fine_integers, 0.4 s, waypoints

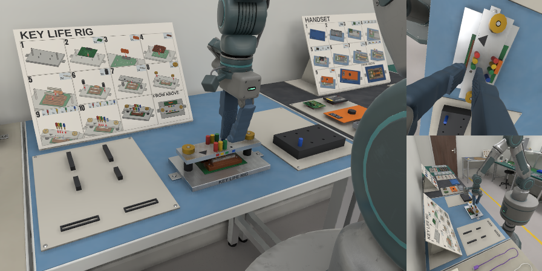R 510 61 83, 3 2 -100, 93 36 3, 17. Base. Camera -105 198 396, 88 -11 -45, -12 -99 2
51033,6124,8269,17734,25806,536,1731,0,0,0

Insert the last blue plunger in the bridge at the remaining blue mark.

52788,-599,9563,17761,25837,409,1731,3,-5,1
